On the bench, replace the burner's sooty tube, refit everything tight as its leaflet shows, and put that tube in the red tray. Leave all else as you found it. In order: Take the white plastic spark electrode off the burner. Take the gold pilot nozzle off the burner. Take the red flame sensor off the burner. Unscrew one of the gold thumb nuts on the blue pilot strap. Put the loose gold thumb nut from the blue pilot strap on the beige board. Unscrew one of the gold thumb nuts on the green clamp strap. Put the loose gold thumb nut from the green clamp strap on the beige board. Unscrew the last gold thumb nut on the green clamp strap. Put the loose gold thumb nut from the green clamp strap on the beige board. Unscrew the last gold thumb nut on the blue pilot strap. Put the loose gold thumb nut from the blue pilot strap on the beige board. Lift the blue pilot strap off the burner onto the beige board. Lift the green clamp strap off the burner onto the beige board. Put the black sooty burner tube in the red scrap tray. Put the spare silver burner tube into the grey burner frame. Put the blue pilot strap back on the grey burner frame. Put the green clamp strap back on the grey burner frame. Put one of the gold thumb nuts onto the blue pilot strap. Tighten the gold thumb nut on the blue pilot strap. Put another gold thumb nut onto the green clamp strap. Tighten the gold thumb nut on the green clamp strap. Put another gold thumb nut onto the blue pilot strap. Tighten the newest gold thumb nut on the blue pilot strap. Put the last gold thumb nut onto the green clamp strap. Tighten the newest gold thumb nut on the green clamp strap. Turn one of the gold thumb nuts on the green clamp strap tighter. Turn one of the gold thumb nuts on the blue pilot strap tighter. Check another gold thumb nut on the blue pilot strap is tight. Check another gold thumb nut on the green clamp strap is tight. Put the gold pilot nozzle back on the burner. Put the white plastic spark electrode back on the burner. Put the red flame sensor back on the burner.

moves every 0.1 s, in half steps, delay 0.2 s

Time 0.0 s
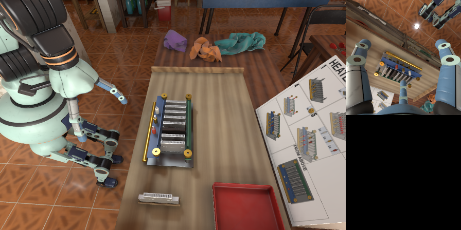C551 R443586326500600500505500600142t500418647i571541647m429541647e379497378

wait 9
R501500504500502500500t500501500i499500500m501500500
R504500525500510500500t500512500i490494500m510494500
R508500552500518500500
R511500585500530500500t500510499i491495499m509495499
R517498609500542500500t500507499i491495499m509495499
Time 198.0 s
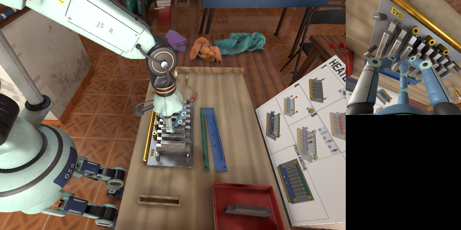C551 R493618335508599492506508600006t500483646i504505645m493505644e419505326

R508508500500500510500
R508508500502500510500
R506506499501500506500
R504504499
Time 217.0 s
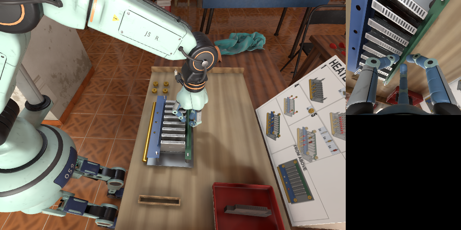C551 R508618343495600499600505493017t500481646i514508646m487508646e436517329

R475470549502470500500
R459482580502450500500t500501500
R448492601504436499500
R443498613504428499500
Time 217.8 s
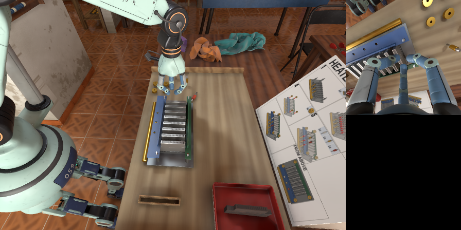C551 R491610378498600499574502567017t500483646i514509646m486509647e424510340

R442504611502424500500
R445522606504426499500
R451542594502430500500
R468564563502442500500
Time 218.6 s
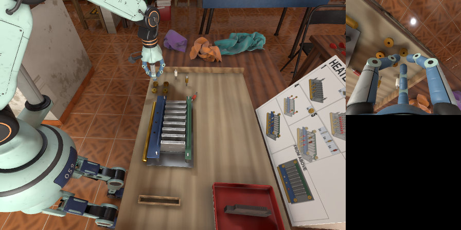C551 R473625411500600499490501599017t500483646i514509646m486509647e423516357

hold
R500500500
hold
R500502500t500494500i506503500m494503500
R500508498t500493500
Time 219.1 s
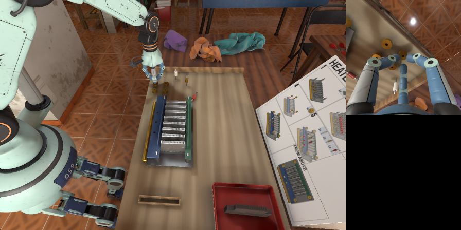C551 R473628411500600500489500599017t500483646i514509646m486509647e424517358

R501518498
R501524498
R500524500
R500514500
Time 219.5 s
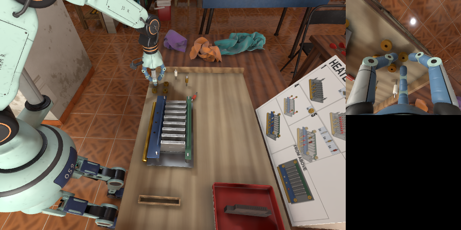C551 R473631411500600500489500599029t500477646i519511646m480511647e425518358

R500504500
hold
R500500500
Rt500504500i497498500m505497500
hold
Rt500504500i497498500
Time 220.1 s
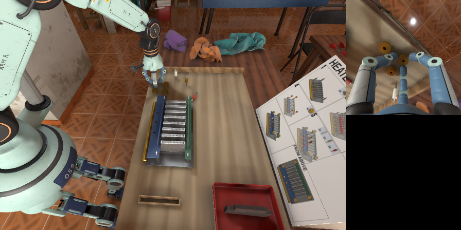C551 R473633411500600500489500599030t500476646i520512646m480512647e426519359

Rt500504500i496498500m505497499
Rt500504500m503498499
Rt500501500i499500500m502499499
Rt500503498i496497497m506497497
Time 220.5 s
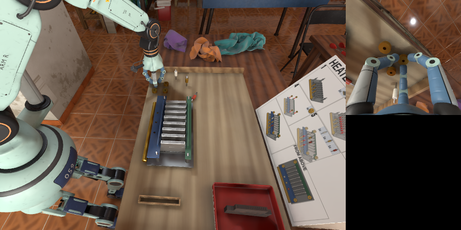C551 R473633411500600500489500599021t500481647i517510647m485509647e426519359

Rt500506497i491495495m510494495
Rt500508496i489494494m512493494
hold
Ri491495496m510494495
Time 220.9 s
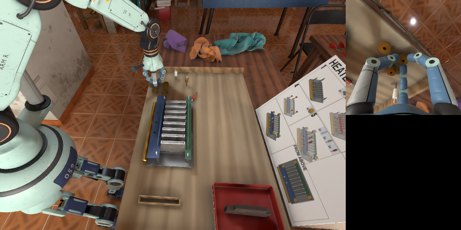C551 R473633411500600500489500599019t500482646i516509646m486509646e426519359

hold
hold
R500472500
R500442498500494500500
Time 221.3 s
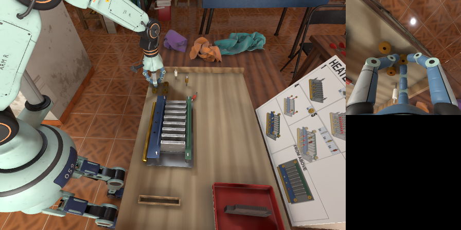C551 R473633411500600500489500599019t500482646i516509646m486508646e426519359

R502420491500460500500
R507412478500422500500
R514428455498404500500
R521452435498400500500
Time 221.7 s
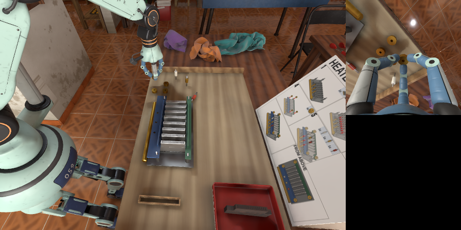C551 R474620410500600500468500595019t500482646i516509646m486508646e423515356

R527478424498400500500
R529492417498400500500
R529500415498400500500
R529504415500402500500
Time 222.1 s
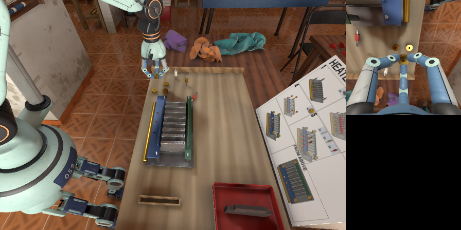C551 R480611393500600500408500538019t500482646i516509646m486509646e419508344

R525512426500414500500
R519520444498434499500
R511522469498462499500
R503518489
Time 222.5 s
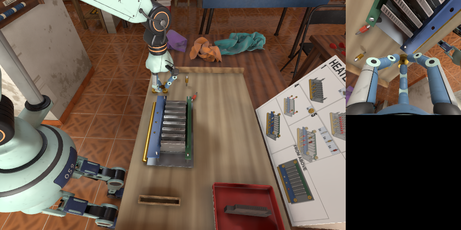C551 R485613377500600500403500476019t500482646i516509646m486508646e420507338

hold
Ri491494495m509493495
R499500502
hold
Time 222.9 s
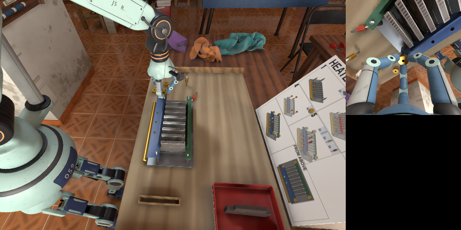C551 R485616375500600500404500471019t500482646i516509646m486508646e421508338

R500500500
hold
R500500500
R500502500
R500504500
R500508500
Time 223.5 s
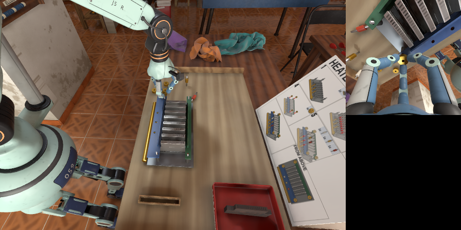C551 R485616375500600500404500471019t500482646i515509645m486508646e421508338

R500510500
R500510500
R500510500
R500508500
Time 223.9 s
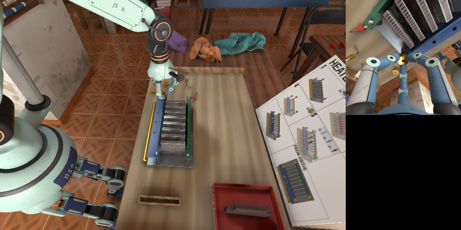C551 R485618375500600500404500471019t500482646i515509645m486508646e422508339

hold
hold
R500500500500546500500
R500500502500592500500t500509496i492495496
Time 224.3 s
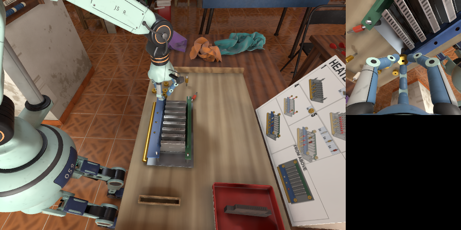C551 R485619376500600500404500471019t500482646i515509645m486508646e422509339

R502500501500606500500
R502500500500610500500
R502500500502610500500
R500500500502610500500
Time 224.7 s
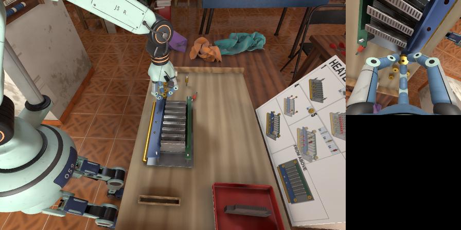C551 R485619376500600500403500525019t500482646i516508645m486508646e423509339

R500500500500608500500
R502500500500610500500
R502500500500610500500
R500500500502608500500
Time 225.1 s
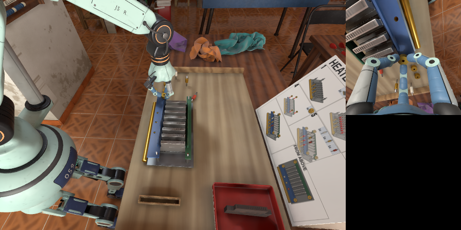C551 R486619376500600500453500588019t500482646i516509645m486509646e423509339

R500500500502610500500
R500500500502610500500
R500500500500608502500m508492495
R500500498500610502500
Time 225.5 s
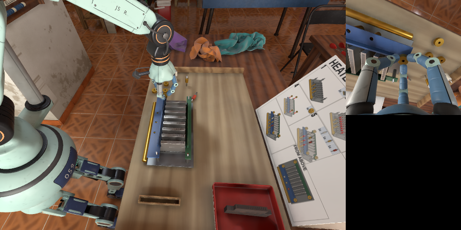C551 R486619376500600500543500590019t500482646i516508645m486509646e423509339

R500500498500612500500
R500500500500612498500
R500500500502610500500
R500500500502610500500
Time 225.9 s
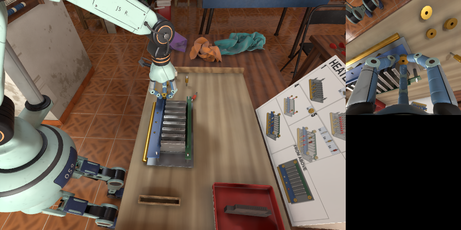C551 R486619375500600500592500538019t500482646i516509645m486508646e423509339

R500500498500610500500
R500500500500610500500
R500500500500610500500
R498500500500608498500
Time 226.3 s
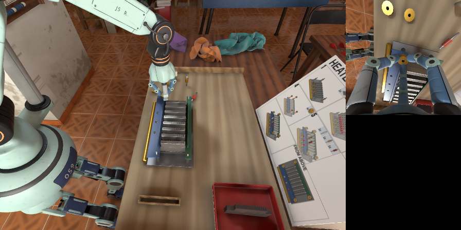C551 R486619375500600500591500458019t500482646i516509645m486508646e423509339

R498498500500608498500
R500498500502610500500
R500500500502610500500
R500500500500610500500
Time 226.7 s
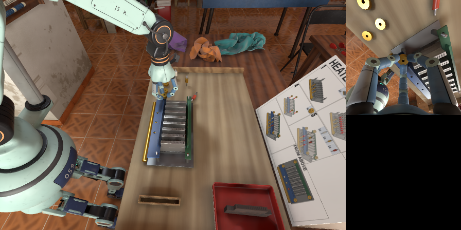C551 R485619375500600500529500404019t500482646i516509645m486508646e423509339

R500498502500608500500
R500498502500602500500
R500500500500564500500
hold
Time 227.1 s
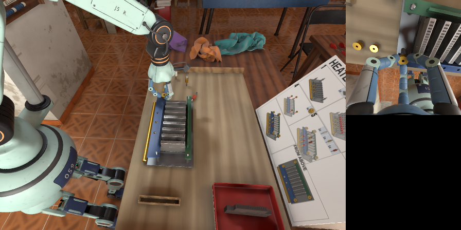C551 R485619375500600500441500419019t500482646i515509645m485508646e423509339

hold
hold
R502494500500500500500t500504498i496497498m505496497
R502490500500494500500t500501500i499500500m501500500
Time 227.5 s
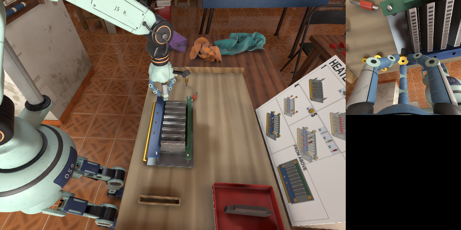C551 R485619375500600500427500432019t500482646i515509645m485508646e423509339

R502488500500454500500t500498500i502501500m498501500
R500492500500410500500
R500496500500390500500m496502500
R500500500498388500500t500498500i502501501
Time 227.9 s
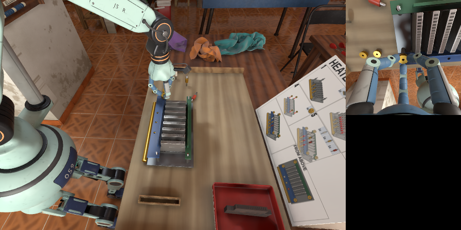C551 R486617375500600500446500416020t500482646i516509645m485508646e422508339

R500500500498388500500
R500500500500390500500t500499501m499501500
R500500500500388500500
R500500500500388500500
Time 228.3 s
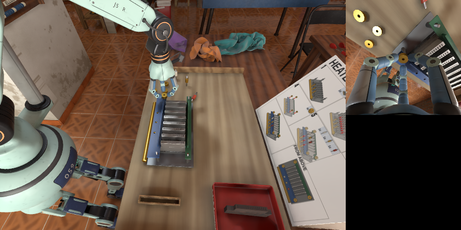C551 R486617375500600500527500404025t500479646i518510646m482510646e422508339

R500500500500388500500
R500500500500388500500
R500500500498388500500
R500500500498388500500
